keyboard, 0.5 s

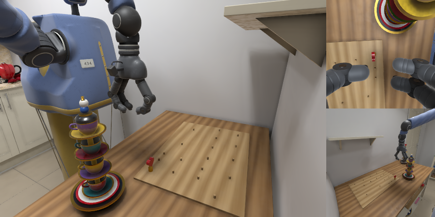R -101 206 534, -1 100 0, -84 -1 54, 32, tips 0 -28 158, 15 26 160, -15 27 160. Base. Camera 475, 0 35 94, 100 1 0

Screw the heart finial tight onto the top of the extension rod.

> d30 f113 w20 q7
